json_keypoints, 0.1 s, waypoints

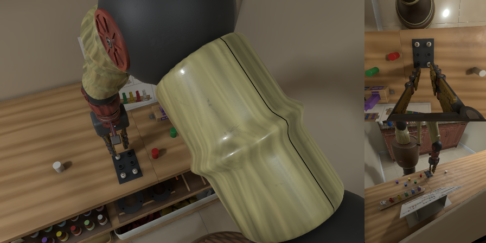R 328 458 80, 0 0 -100, -68 73 0, 27. Base. Camera 11 172 796, 55 14 -82, 33 -94 6
{"arm": {"points": [327.9, 458.1, 200.2, 344.0, 440.7, 80.2, 311.7, 475.1, 80.1]}, "base": [0.0, 0.0, 0.000]}

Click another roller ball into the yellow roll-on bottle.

{"arm": {"points": [315.8, 463.6, 182.2, 331.3, 447.0, 62.0, 298.9, 481.2, 62.3]}, "base": [0.1, 0.0, 0.000]}
